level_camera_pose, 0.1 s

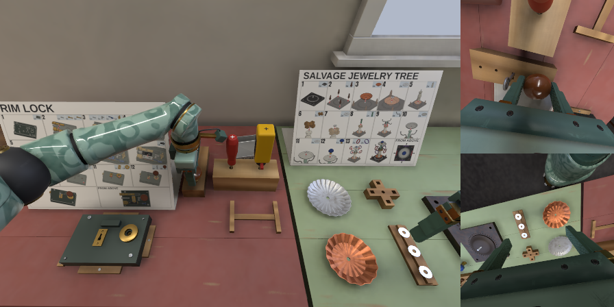R 370 346 135, 0 100 0, -100 0 0, 110. L -107 494 367, -1 100 0, -1 0 -100, 51. Base. Head 0 48. Camera 565, 0 74 67, 100 0 0
R592587284500600500400500500110 L473624342499600500499500400051 B500500500 E500500

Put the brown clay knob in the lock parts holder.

L473624342499600500499500400066
